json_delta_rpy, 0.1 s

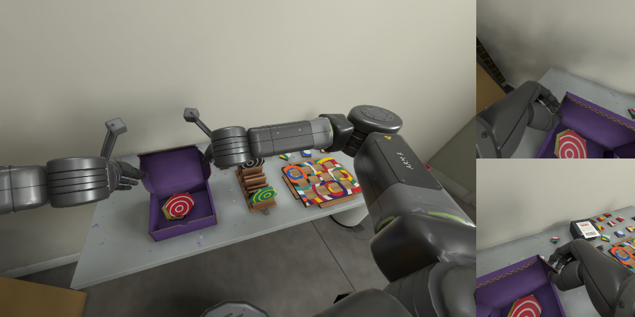R 490 -90 170, 35 46 -82, 70 -71 -9, 8, tips 17 35 124, 28 56 125, 4 60 125, -12 60 121, -28 55 109. L 494 99 172, 34 -47 -81, -73 -67 8, 8, tips 17 -36 124, 18 -61 125, 4 -56 124, -12 -52 120, -28 -55 110. Base. Camera 92 -31 546, 67 -27 -69, -36 -93 2

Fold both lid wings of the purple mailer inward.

{"right": {"position": {"x": 1.7, "y": -6.2, "z": 1.2}, "rotation": {"roll": 0.5, "pitch": 0.2, "yaw": 2.4}, "grip": 0.32, "index": {"index_x": -2.7, "index_y": 2.7, "index_z": -1.5}, "ring": {"ring_x": 0.0, "ring_y": 2.8, "ring_z": -0.2}}, "left": {"position": {"x": 1.9, "y": 5.6, "z": 0.8}, "rotation": {"roll": -0.1, "pitch": 0.0, "yaw": -2.3}, "grip": 0.30, "index": {"index_x": 1.6, "index_y": -1.9, "index_z": -0.8}, "little": {"little_x": 0.0, "little_y": 1.9, "little_z": 0.0}}}
